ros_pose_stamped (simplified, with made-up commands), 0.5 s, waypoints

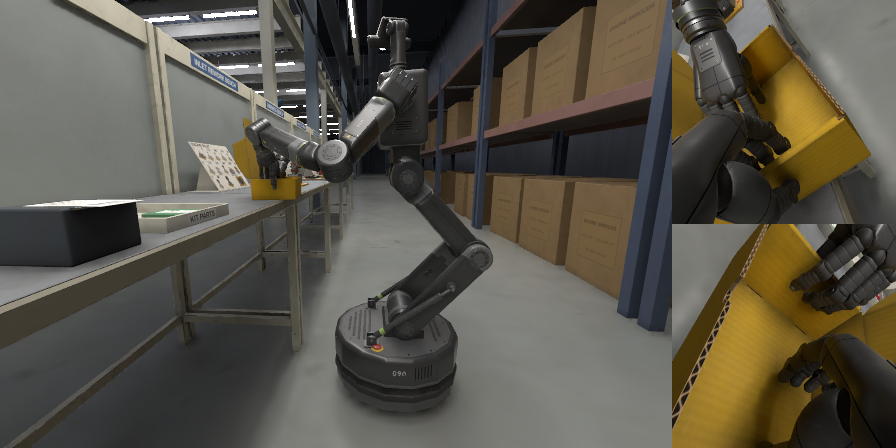R 512 -7 838, 21 0 -98, 6 100 2, 60, tips 14 9 124, 21 81 125, 4 86 125, -13 87 122, -28 89 109. L 468 140 871, 1 -6 -100, -11 99 -7, 14, tips 17 -42 121, 25 -71 125, 3 -72 124, -15 -71 122, -30 -65 111. Base. Camera 102 1261 938, 12 -98 -18, -99 -11 -2
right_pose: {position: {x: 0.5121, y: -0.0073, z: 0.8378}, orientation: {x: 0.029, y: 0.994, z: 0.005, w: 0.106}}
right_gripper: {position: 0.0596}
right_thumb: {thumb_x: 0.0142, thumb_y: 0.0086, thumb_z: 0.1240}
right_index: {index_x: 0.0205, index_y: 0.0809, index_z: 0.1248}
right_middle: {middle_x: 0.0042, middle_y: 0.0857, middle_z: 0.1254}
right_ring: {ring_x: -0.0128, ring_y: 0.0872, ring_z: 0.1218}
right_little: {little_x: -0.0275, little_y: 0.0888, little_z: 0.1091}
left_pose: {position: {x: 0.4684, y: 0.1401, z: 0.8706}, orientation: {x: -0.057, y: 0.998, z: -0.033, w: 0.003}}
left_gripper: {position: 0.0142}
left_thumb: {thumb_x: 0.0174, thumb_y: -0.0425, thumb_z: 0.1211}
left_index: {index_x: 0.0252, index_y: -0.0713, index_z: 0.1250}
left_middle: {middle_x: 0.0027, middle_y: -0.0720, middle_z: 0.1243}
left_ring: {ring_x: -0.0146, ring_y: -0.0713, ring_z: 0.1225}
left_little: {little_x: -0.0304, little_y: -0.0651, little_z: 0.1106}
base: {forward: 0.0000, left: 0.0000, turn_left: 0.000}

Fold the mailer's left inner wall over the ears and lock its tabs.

right_pose: {position: {x: 0.5119, y: -0.0097, z: 0.8263}, orientation: {x: 0.031, y: 0.994, z: -0.006, w: 0.104}}
right_gripper: {position: 0.0617}
right_thumb: {thumb_x: 0.0155, thumb_y: 0.0086, thumb_z: 0.1242}
right_index: {index_x: 0.0206, index_y: 0.0848, index_z: 0.1250}
right_middle: {middle_x: 0.0042, middle_y: 0.0853, middle_z: 0.1254}
right_ring: {ring_x: -0.0127, ring_y: 0.0870, ring_z: 0.1221}
right_little: {little_x: -0.0276, little_y: 0.0886, little_z: 0.1087}
left_pose: {position: {x: 0.4687, y: 0.1434, z: 0.8716}, orientation: {x: -0.064, y: 0.988, z: -0.138, w: 0.011}}
left_gripper: {position: 0.0000}
left_thumb: {thumb_x: 0.0216, thumb_y: -0.0709, thumb_z: 0.1037}
left_index: {index_x: 0.0237, index_y: -0.0580, index_z: 0.1214}
left_middle: {middle_x: 0.0029, middle_y: -0.0695, middle_z: 0.1236}
left_ring: {ring_x: -0.0145, ring_y: -0.0704, ring_z: 0.1223}
left_little: {little_x: -0.0288, little_y: -0.0535, little_z: 0.1078}
base: {forward: 0.0000, left: 0.0001, turn_left: 0.000}
